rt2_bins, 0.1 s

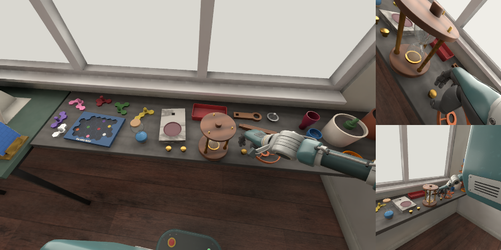R 501 -177 47, 0 3 -100, 88 47 1, 35, tips 15 22 125, 24 72 125, 7 72 126, -10 41 64, -22 39 58. Base. Camera 127 8 665, 59 11 -80, 18 -98 0

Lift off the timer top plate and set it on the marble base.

0 128 129 145 128 128 121 162 128 128 128 128 128 128 128 128 128 128 128 129 128 128 128 128 128 128
